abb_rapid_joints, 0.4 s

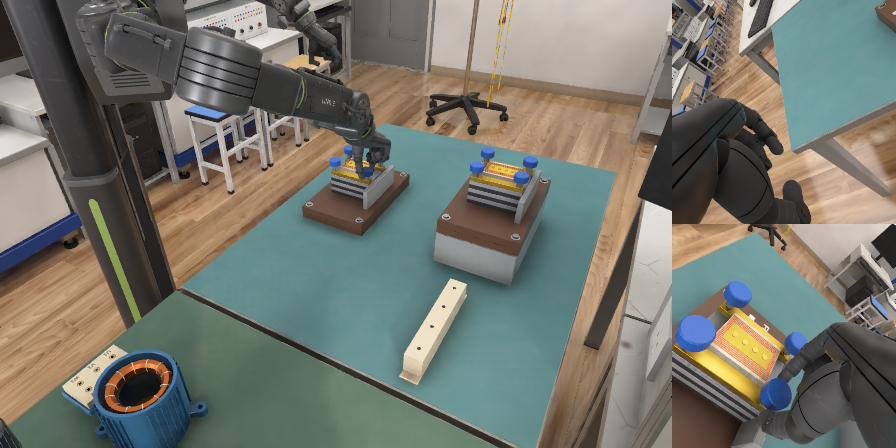R joints 95 56 -122 108 82 -26 4, 498 -182 108, -1 1 -100, 65 76 0, 16, tips 12 19 104, 12 60 105, 6 36 60, -8 34 54, -18 32 49. L joints 102 82 -115 125 65 -44 30, 453 289 181, 0 0 -100, -93 38 0, 16, tips 14 -20 90, 14 -59 92, 5 -36 62, -8 -34 55, -18 -33 50. Torso joints 739. Base. Camera 354 -1074 617, 7 81 -58, 99 -11 -3
T_ROB_R: MoveAbsJ [95.4,56.0,-122.1,107.5,82.0,-25.7,4.1], vmax, fine, tool0;
T_ROB_R: g_MoveTo 16.2;
T_ROB_R: Set_thumb [12.3,19.4,104.3];
T_ROB_R: Set_index [12.3,59.9,105.3];
T_ROB_R: Set_middle [5.6,36.4,60.0];
T_ROB_R: Set_ring [-8.0,33.8,54.5];
T_ROB_R: Set_little [-18.0,32.1,49.3];
T_ROB_L: MoveAbsJ [102.2,82.4,-115.3,125.3,65.3,-44.4,30.3], vmax, fine, tool0;
T_ROB_L: g_MoveTo 15.7;
T_ROB_L: Set_thumb [13.7,-19.5,90.1];
T_ROB_L: Set_index [14.0,-59.5,91.7];
T_ROB_L: Set_middle [5.5,-36.2,62.0];
T_ROB_L: Set_ring [-8.0,-33.9,55.3];
T_ROB_L: Set_little [-18.2,-33.2,49.8];
Set_torso [738.7];
Set_base [0.0,0.0,0.0];

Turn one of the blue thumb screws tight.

T_ROB_R: MoveAbsJ [95.4,55.7,-122.2,107.5,81.1,-25.8,4.6], vmax, fine, tool0;
T_ROB_R: g_MoveTo 8.8;
T_ROB_R: Set_thumb [12.3,24.2,104.3];
T_ROB_R: Set_index [12.3,55.0,105.1];
T_ROB_R: Set_middle [5.6,36.5,62.4];
T_ROB_R: Set_ring [-8.0,33.8,55.4];
T_ROB_R: Set_little [-18.0,33.2,50.0];
T_ROB_L: g_MoveTo 15.4;
T_ROB_L: Set_thumb [13.8,-19.4,90.1];
T_ROB_L: Set_index [13.5,-58.8,91.7];
T_ROB_L: Set_middle [5.5,-36.2,62.1];
T_ROB_L: Set_ring [-8.0,-33.9,55.4];
T_ROB_L: Set_little [-17.9,-33.1,49.2];
